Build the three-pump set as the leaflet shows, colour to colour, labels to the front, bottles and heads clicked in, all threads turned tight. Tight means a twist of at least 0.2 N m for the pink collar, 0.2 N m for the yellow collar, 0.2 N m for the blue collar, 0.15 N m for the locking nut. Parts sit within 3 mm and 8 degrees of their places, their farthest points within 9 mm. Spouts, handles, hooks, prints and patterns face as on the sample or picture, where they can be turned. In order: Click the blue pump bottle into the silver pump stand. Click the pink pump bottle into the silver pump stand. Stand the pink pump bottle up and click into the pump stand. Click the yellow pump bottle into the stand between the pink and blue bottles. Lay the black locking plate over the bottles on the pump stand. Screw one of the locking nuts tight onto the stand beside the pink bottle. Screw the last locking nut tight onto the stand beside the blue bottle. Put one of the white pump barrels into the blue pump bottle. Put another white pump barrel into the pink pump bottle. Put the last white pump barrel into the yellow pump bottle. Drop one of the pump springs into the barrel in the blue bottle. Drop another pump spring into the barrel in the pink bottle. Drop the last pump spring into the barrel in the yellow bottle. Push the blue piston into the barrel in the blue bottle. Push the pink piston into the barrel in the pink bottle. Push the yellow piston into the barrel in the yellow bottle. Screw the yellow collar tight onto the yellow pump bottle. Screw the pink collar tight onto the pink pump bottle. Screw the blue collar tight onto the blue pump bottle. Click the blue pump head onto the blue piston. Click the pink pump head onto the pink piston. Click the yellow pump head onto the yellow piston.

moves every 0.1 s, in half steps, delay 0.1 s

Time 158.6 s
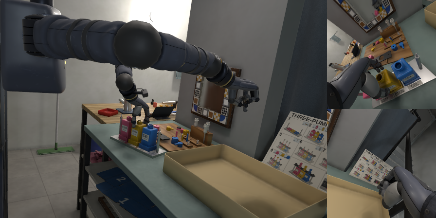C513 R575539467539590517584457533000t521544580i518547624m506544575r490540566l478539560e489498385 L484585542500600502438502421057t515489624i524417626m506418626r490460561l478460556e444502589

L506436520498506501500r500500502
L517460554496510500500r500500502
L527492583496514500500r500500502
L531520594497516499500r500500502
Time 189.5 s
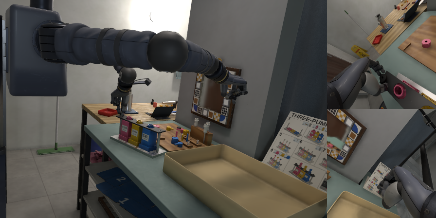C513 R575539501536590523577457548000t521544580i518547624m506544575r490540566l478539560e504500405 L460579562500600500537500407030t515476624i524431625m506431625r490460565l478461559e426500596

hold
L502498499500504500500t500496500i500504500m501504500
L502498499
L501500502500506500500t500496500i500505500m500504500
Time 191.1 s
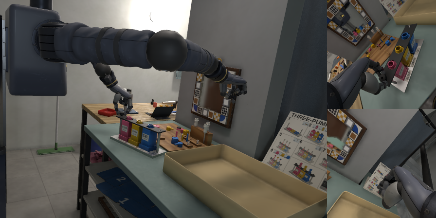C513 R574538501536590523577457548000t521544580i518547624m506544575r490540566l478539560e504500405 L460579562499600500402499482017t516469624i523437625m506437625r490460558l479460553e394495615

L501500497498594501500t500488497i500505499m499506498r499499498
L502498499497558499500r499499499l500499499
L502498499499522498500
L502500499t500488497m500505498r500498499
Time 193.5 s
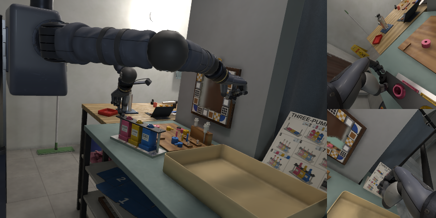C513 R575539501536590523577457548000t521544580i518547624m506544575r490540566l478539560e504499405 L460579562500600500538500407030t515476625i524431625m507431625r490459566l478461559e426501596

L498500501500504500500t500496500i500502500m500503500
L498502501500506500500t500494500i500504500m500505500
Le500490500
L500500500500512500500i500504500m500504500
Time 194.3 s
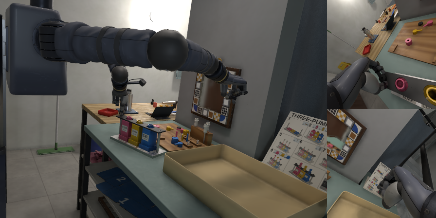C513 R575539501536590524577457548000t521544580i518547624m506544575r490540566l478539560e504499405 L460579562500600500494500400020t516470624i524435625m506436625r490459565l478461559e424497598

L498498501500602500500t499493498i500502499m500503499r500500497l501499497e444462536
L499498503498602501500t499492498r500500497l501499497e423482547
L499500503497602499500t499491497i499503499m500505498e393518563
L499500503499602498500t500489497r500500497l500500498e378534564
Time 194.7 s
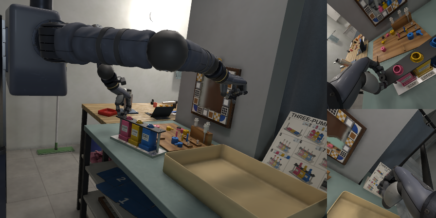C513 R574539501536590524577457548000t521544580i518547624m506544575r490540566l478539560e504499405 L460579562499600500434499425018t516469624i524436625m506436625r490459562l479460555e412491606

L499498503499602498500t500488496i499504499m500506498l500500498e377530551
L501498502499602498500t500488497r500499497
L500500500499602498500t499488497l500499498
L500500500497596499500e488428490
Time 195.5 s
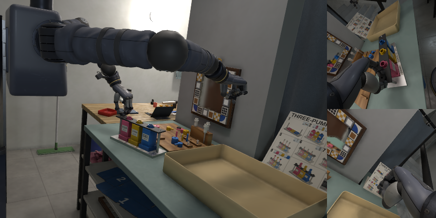C513 R574539501536590524577457548000t521544580i518547624m506544575r490540566l478539560e504500405 L460579562500600500407500536017t516469624i523436625m506436625r490458556l479459551e388484614

Lt500491497i500503499m500505498
L502498499500498500500t500497499i500501500m500502499
L502498499500490500500t500501500i500499500m500499500l500501501e489522508
L499500498500458500500t500502500i500498500m500498500
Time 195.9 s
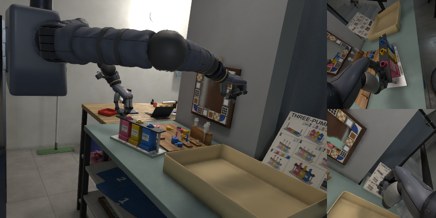C513 R574538501536590523577457548000t521544580i518547624m506544575r490540566l478539560e504499405 L460579562500600500406500535019t516470624i524436625m506436625r490458556l478458551e388485615

L498502501500422500500t500502500i500496500m500496500
L499500503500402500500t500503500m500496500
L503498501502396499500i500499500e565550486
L504498498502396499500t500503500r500502502l501500502
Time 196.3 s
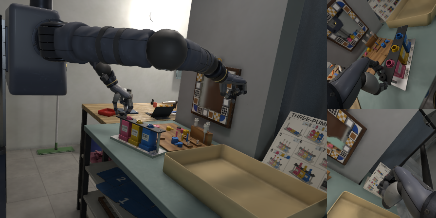C513 R574538501536590523577457548000t521544580i518547624m506544575r490540566l478539560e504499405 L460579563499600499402499478026t516473624i523432625m506432625r489458556l478459551e387499617

L503500496502398499500t500502500i500499500r501503504l501500503e599532464
L499502498501396502500t499502500i500498501r501501506l501501503e603520455
L498500501501396502500m500499500r500500504l501501505
L500500500503398501500r500500502e581522451
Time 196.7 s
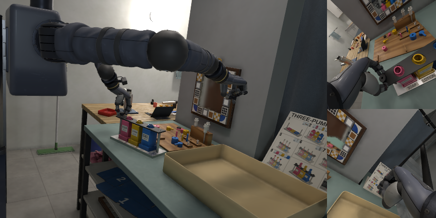C513 R575539501536590523577457548000t521544580i518547624m506544575r490540566l478539560e504499405 L460579563500600499446499416029t515475624i524431625m506431625r490460561l478460555e406506610

L499502498501398502500r500500502l500501504e579486448
L499500498501398502500r500500502l500500502e574454448
Re500502500 L500498500501402502500r500500502e557450454
L500498500501434502500r500500502
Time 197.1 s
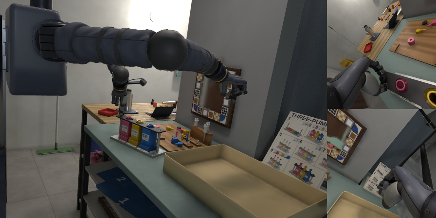C513 R574539501536590523577457548000t521544580i518547624m506544575r490540566l478539560e504499405 L460580562500600500518499402030t515476624i524431626m506430625r490460564l478461559e422504600

L500498500501474502500
hold
hold
L500500500500502500500t500497500i500504500m500503500
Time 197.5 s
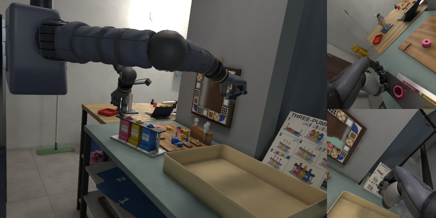C513 R574539501536590523577457548000t521544580i518547624m506544575r490540566l478539560e504499405 L460579562500600500538500407030t515476624i524431626m506430625r490460565l479461559e426502596

L502498499500504500500t500495500i500506500m500505500
L500498500500506500500i500506500
L498500501500514500500t500496500m500504500
L498502501500546500500t500497499i500503499m500501499e492480506
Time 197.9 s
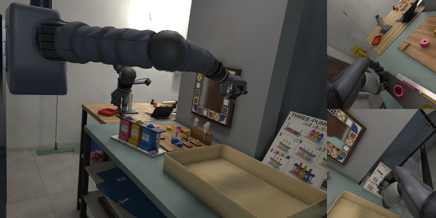C513 R575539501536590524577457548000t521544580i518547624m506544575r490540566l478539560e504499405 L460579562500600500534500406021t515472624i524436626m506435625r490460566l479461559e426501597

L500500500500580500500t500492498i500504499m500503499r500500498l500500498
L500498500500598500500t500493498m500502499r500500497e469460523
L498500501499602498500t500492498i499504499l501500497
L498500501499602498500t500491498m500503499r500500497e444460536
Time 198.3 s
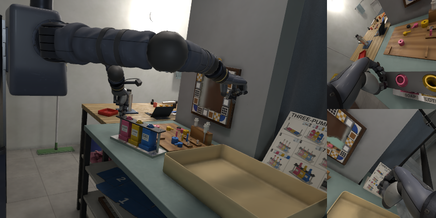C513 R575538501536590524577457548000t521544580i518547624m506544575r490540566l478539560e504500405 L460579562500600500475500403018t516470624i524437626m506436624r490460563l478461558e422496599

L500500500498600501500t500490497i499505498m500504499r500500497l501499498e427480545
L500500500498600501500t500489497i499506498r500500497l500500498e400510559
L498500501499602498500t500488497m500505498r500500497l500500498e382528559
L499500503499602498500t501487497i499507498m500506498l500500498e388516545
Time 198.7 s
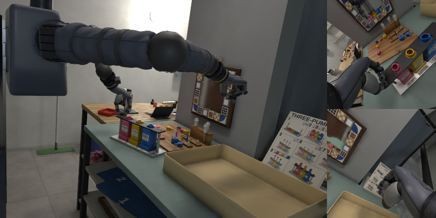C513 R575538501536590524577457548000t521544580i518547624m506544575r490540566l478539560e504500405 L460579562499600499415499447017t515470624i523438625m506437625r491460560l479460555e406492609

L501500502500600500500r500499498l500499498
L500500500500600500500i499508498l500499498e450452508
L500500500497594499500t500489497i499507498m499505498r499499498
L503500501497560499500t500491497r499499499l500499499
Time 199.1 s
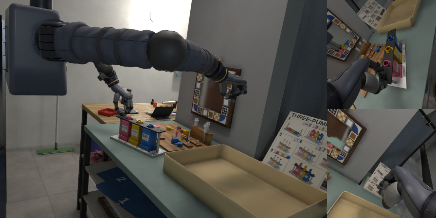C513 R574538501536590523577457548000t521544580i518547624m506544575r490540566l478539560e504500405 L460579562499600501402499519017t516469624i524437625m507437625r491459558l479459552e389489615

L503498501t500492498i499506499m500504499l500499499
Li499505499m500503499r500498499
hold
Lt500493498i500504499m500502499
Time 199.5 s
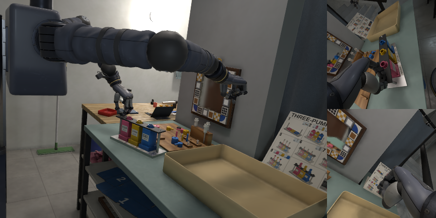C513 R574539501536590523577457548000t521544580i518547624m506544575r490540566l478539560e504500405 L460579562500600500407500536017t516470624i524438626m506437625r490458556l478458551e390482613

L500500500500498500500t500497500i500502500m500501500r500501500
L500500500500492500500t500501500i500499500m500499500
L499500498500466500500t500502500i500498500m500498500
L500502500500438500500t500503500i500497500m500497500
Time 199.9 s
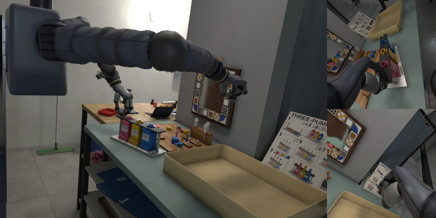C513 R574539501536590524577457548000t521544580i518547624m506544575r490540566l478539560e504500405 L460579562500600500405500531020t515472625i524437626m506436625r490458556l478458551e389483614

L499500503500418500500t500504500i500495500m500496500
L501498502502406499500i500494500m500496500r500501504l500501501
L502500499502400499500l501502505e574542482
L503500496503398501500r500501507l500501504
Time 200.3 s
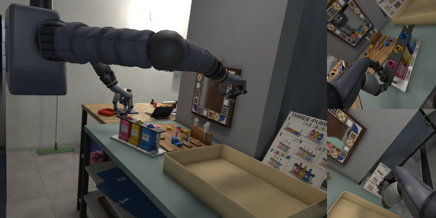C513 R574538501536590523577457548000t521544580i518547624m506544575r490540566l478539560e504500405 L460579563500600499405500468029t515476625i524431626m506432625r490459558l478459552e390498616

L501500497501398502500l501502504e599530460
L499500498501398502500r500500504l501502503e597522452
L500500500503398501500r500500502l501501503
L499500498503398501500r500500502e571530454
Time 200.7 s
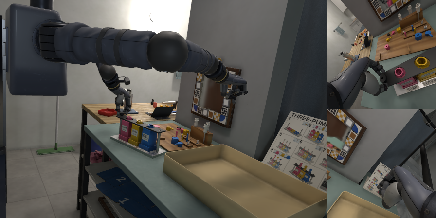C513 R575538501536590523577457548000t521544580i518547624m506544575r490540566l478539560e504500405 L460579563500600499454500411031t515476625i524430626m506431625r490460564l479462557e409504608

L499502498501398502500e569492450
Re500502500 L499502498501398502500l500500501e564452451
L502498499501416502500e547448460
L502498499501456502500
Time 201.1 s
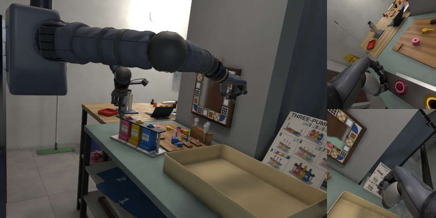C513 R574538501536590523577457548000t521544580i518547624m506544575r490540566l478539560e504500405 L460579562500600500527500404031t515476625i524430626m506431625r490460566l479461559e424503598

hold
hold
hold
hold
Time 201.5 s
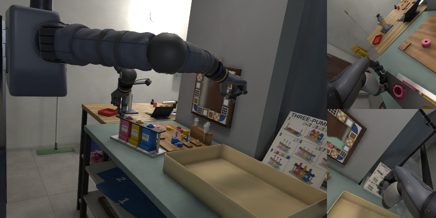C513 R574538501536590523577457548000t521544580i518547624m506544575r490540566l478539560e504501405 L460579562500600500537500407031t515476625i524430626m506431625r490460566l479461559e426500596

hold
hold
L500500500
hold
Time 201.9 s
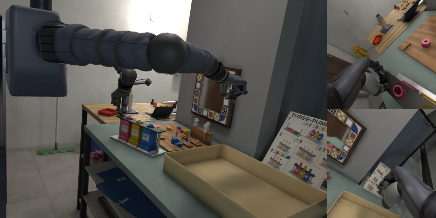C513 R575539501536590524577457548000t521544580i518547624m506544575r490540566l478539560e504501405 L460579562499600500537500407031t515476625i524430626m506431625r490460566l479461559e426500596

hold
hold
Lt500496500i500506500m500502501
L500500500500504500500t500494500i500507500m500504501
L500500500499506498500t500494500i500506499m500505500
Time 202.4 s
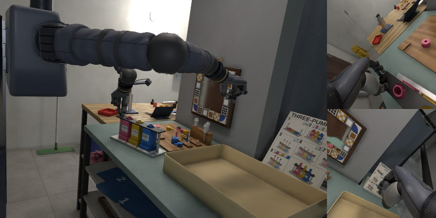C513 R574539501536590523577457548000t521544580i518547624m506544575r490540566l478539560e504501405 L460579562499600500537500407029t515475625i524431626m506431625r490460566l479461559e427500596

L498500501499512498500t500498499m500502499
L498500501500544500500t500494499i499505499m500502499r500500499l500499499e492480506
L500498500500580500500t501492498i499505499m500503499r500500497l500500498
L500498500500598500500t500493498m500502499l501500497e472460519
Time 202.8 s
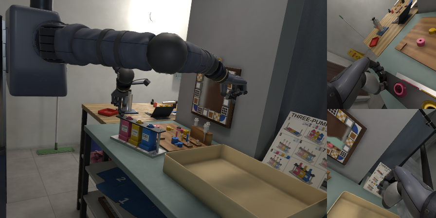C513 R575538501536590523577457548000t521544580i518547624m506544575r490540566l478539560e504501405 L460580562500600500522500402020t515471624i524437625m506435625r490460566l479461559e425499597

L498500501500602500500m500502499r500500497l501499497
L498498501500602500500t500493498r500500497l501499497e446462535
L500500500500602500500t500491498i499505499m500503499r500500497e428480547
L500500500497600499500t500489497i499506498m500504499r500500497l500500498e397516563
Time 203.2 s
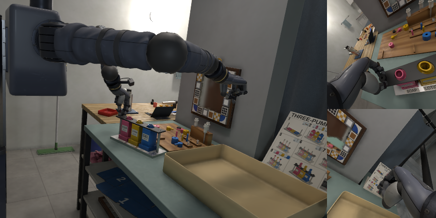C513 R574538501536590524577457548000t521544580i518547624m506544575r490540566l478539560e504501405 L460579562499600500449500414018t516470624i524437625m506436625r490460562l479460555e417491602

L500498500497600499500t500488496i499506498r500500497l500500498e377536567
L499498503499602498500l500500498e381532549
L501500502501602497500t501487496i499507498m500505498r500499498l500499498
L500500500500602500500
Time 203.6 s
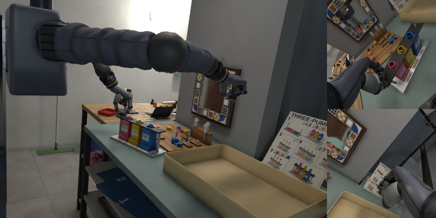C513 R574538501536590523577457548000t521544580i518547624m506544575r490540566l478539560e504500405 L460580562499600500404499473017t515469624i523438625m506436625r490460558l479460553e394495615

L502500499498594501500
L503498501497558499500m500506498r499499499l500499499
L503496501499520498500
hold
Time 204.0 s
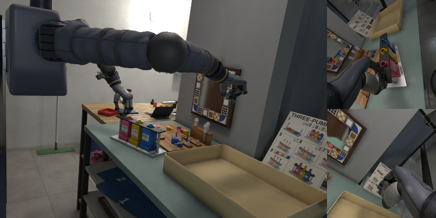C513 R574539501536590524577457548000t521544580i518547624m506544575r490540566l478539560e504500405 L460580562499600500406499535017t516470624i523438625m506437624r490459557l479459551e388485615

Lt499487497m500504499r500498499
Lt499491498i500505499m500503499r500499499
L502498499500498500500t500497499i500502499m500501499r500501500
L502500499500490500500t500501500i500499500m500499500
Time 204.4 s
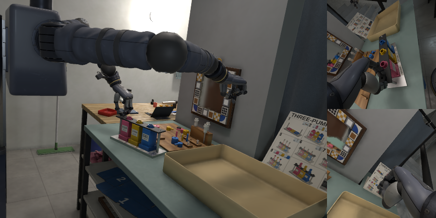C513 R574538501536590523577457548000t521544580i518547624m506544575r490540566l478539560e504501405 L460579562500600500407500536017t516470624i524438625m506437625r490457556l478458551e388485614

L499500498500460500500t500501500i499497500m500498500
L500500500500426500500t500502499i500496500m500496500
L499500503500406500500t501503499i500495500m500495500
L501500502500398500500m500497500
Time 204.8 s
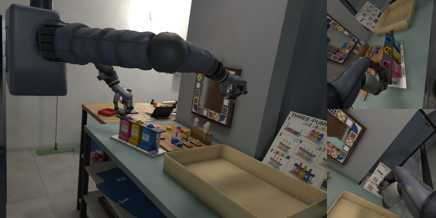C513 R574539501536590523577457548000t521544580i518547624m506544575r490540566l478539560e504500405 L460579562499600500401499516022t515473624i523437625m506436625r490459556l478458551e386494617

L502500499502396499500t500502500i500497500m500498500r500501502l501502502e585540476
L501500497503396501500i500498500r500501506l500502505
L499500498501396502500t500500501r500500505l500501504e598526458
L497502499501396502500i500499500m500499501r500500503l500501506e592524452
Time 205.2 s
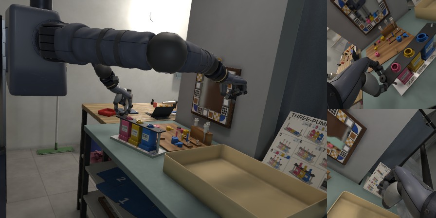C513 R574539501536590523577457548000t521544580i518547624m506544575r490540566l478539560e504501405 L461579563500600499423500437029t515476624i524432625m506431625r490460559l479460553e401505612

L498500501503396501500r500500502
L497500499501398502500r500500502e572506451
L499502498501398502500r500500502l501500502e572462449
L500500500503400501500r500500502
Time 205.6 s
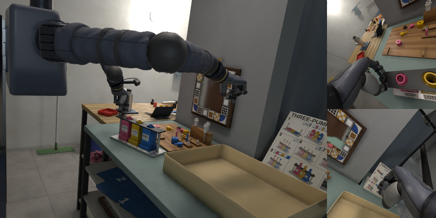C513 R574539501536590523577457548000t521544580i518547624m506544575r490540566l478539560e504500405 L460579562500600499479499402030t515475624i524431625m506430625r490460563l478461558e418509603

L499498498501430502500r500500502
Le525456478
L497500504501496502500r500500501
L498500501
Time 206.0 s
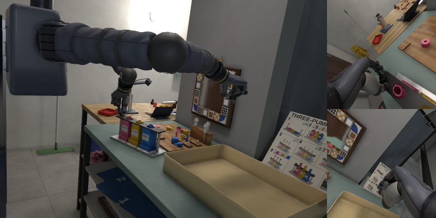C513 R575539501536590524577457548000t521544580i518547624m506544575r490540566l478539560e504500405 L460579562500600500538500407030t515475625i524431625m506430626r490460565l479461560e424508598

L499500498500500500500t500497500i500502500m500503500
L499500498500502500500t500495500i500504500m500506500
L500500500500504500500t499495500i500504500
Re498500501 L499500503500506500500t499496500i500505500m500504500e516438487
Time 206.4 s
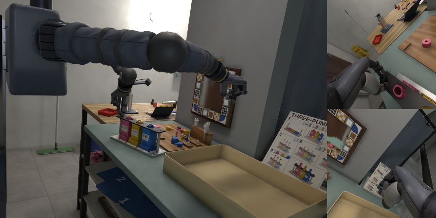C513 R574539501536590524577457548000t521544580i518547624m506544575r490540566l478539560e504500405 L460579562500600500537500407025t516473625i524433625m506433626r490460566l479461560e424508598

L498500501500508500500t500497499i500501500m500502499
L500498500500536500500t501492497i499502499m500503498r500500498l500500498
L500500500500576500500t501488496i499504498m500505497r500500497
L499498503499596498500t500492498m500505498r500500497l501500497e468464526
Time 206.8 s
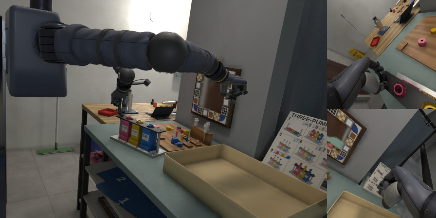C513 R575539501536590524577457548000t521544580i518547624m506544575r490540566l478539560e504500405 L460580562499600500525500403019t515470624i524435625m506436625r490460565l479461559e426499596

L499498503499600498500t500491498i500504499r500500497
L500498500500602500500t500489497i500504499m500505498r500500497l501499497e450460533
L500498500500602500500t500487496r500500497
L500498500498602501500i499505499r500500497l500500498e402508558
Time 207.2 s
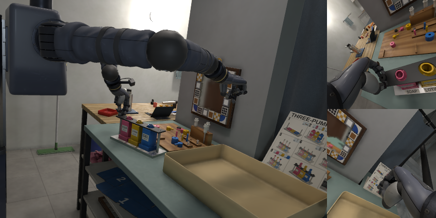C513 R574539501536590524577457548000t521544580i518547624m506544575r490540566l478539560e504500405 L460580562500600500453500412018t516470624i524437624m506438624r490460561l479461556e417492602

L500498500497600499500t499489497i499504499r500499497l500500498e379538566
L500498500499600498500l500500498e378538555
L500498500501602497500l500499498
L499500498500602500500t499488497i500505499m500506498r499499498
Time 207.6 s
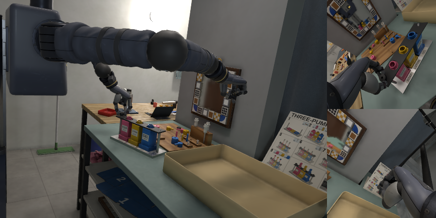C513 R574538501536590523577457548000t521544580i518547624m506544575r490540566l478539560e504500405 L460580562499600500405499468017t515469624i523436625m506437625r490459558l479460553e395496614

L501500497498600501500l500499499
L502498499497568499500t499489497r500499499l500499499e505436488
hold
L502498499499506498500
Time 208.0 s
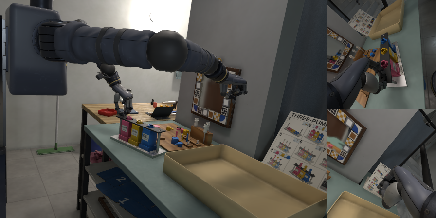C513 R574539501536590523577457548000t521544580i518547624m506544575r490540566l478539560e504500405 L460580562499600500406499534017t514469624i524437625m507437625r490458556l478459552e388486615

hold
L500498500500500500500t501489497i499503499m499505498r499499499
Lt500491497m499504498
L501498497500498500500t500496499i500501499m500502499r500499500
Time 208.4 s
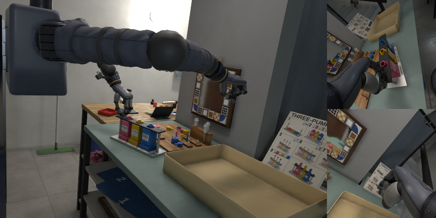C513 R574538501536590523577457548000t521544580i518547624m506544575r490540566l478539560e504500405 L460580563500600500407500536017t514469624i524437625m506437625r490458556l478459551e388485615

L501498497500492500500t500501500i501500500m501500500r501501500
L499500498501464502500t500501500i500498500m501498500
L499500498501428502500t500502500i500496500m500497500
L500500500500406500500t501503500i500495500m500496500
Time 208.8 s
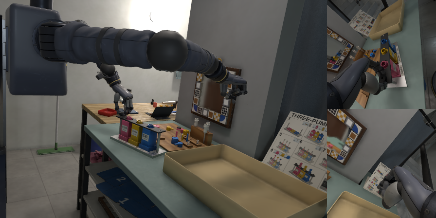C513 R574538501536590523577457548000t521544580i518547624m506544575r490540566l478539560e504500405 L460580562499600500403499525020t514472624i524436625m507436625r491458556l478459551e387489616

L501500502502398499500i500497500m500497500
L500500500502396499500t500503500r500501502l500501501e580546476
L501500497502396499500t500502500i500499501m500498500r499501506l501503503
L502500499503396501500r499501505l500502505e601530456
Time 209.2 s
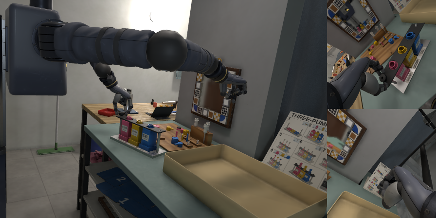C513 R574538501536590523577457548000t521544580i518547624m506544575r490540566l478539560e504500405 L460579562500600499411499454028t514475624i524432625m507432625r491459556l478459551e395503615

L500500500501396502500e591526454
L497500499501398502500t501500500i500499500r500500502l501500503e581524451
L497502499501398502500r500500502l501500502e574498452
L499500498501398502500r500500502e574460448
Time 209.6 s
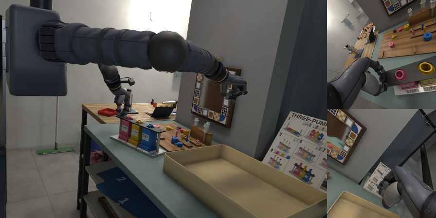C513 R574539501536590523577457548000t521544580i518547624m506544575r490540566l478539560e504500405 L460579562500600499468499405030t514476624i524431626m507430625r490460562l478461556e414509606

Re500500500 L500500500501398502500r500500502l500500502e563444449
L500498500501426502500r500500502e539462466
L500498500501468502500r500500502
Ll500500501
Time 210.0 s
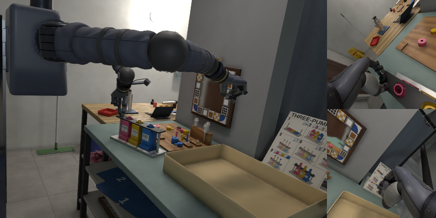C513 R575539501536590523577457548000t521544580i518547624m506544575r490540566l478539560e504500405 L460579562500600500535500406030t515476624i524430625m507430625r490460564l479461559e426501597

L496502502r500500501
L498500501500500500500
hold
Lt500495500i500505500m500504500
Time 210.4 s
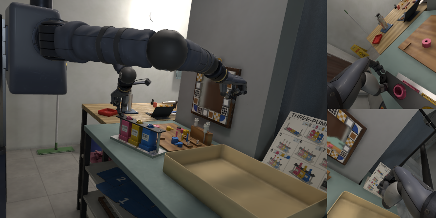C513 R574538501536590523577457548000t521544580i518547624m506544575r490540566l478539560e504499405 L460579562500600500538500407030t515476624i524430625m507430625r490460566l478461560e426501596

L500500500500502500500
L501500502500506500500i499506500m500504500
L501500502500506500500t500499500i499501500m499500500
L500500500500518500500t500495499i499503499m499502499r500500499l501499499
